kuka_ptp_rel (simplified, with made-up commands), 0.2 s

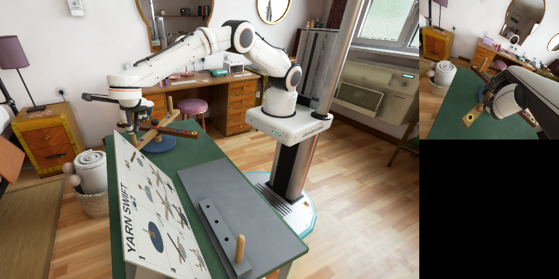R joints -1 53 56 -78 109 96, 744 -160 172, 8 -20 -98, -47 -87 14, 1, tips 25 58 174, 38 91 180, 8 69 172, -15 61 79, -31 59 72. Torso joints 539. Base. Camera 882 619 577, -47 -71 -53, -84 55 0

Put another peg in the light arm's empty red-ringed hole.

PTP_REL {A1 0.56, A2 -1.83, A3 2.35, A4 1.62, A5 -2.33, A6 1.55}
GRIP(24.3)
SET_thumb({thumb_x -2.2, thumb_y -15.3, thumb_z 2.0})
SET_index({index_x -0.6, index_y 7.2, index_z -1.9})
SET_middle({middle_x 0.9, middle_y 18.0, middle_z 1.9})
SET_ring({ring_x 0.3, ring_y -0.4, ring_z 5.5})
SET_little({little_x -0.6, little_y -0.9, little_z 2.0})
